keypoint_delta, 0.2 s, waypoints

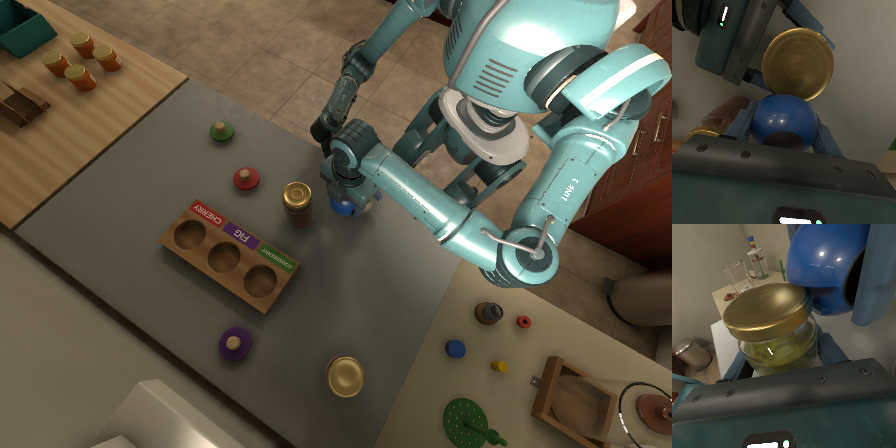R 94 657 339, 46 27 -85, -88 3 -47, 70. L 44 605 312, 0 100 1, 75 1 -67, 66. Base. Camera 1571, 4 92 39, 100 -4 0

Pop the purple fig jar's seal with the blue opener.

R500499500490500495511500506 L500498499491500508508500492
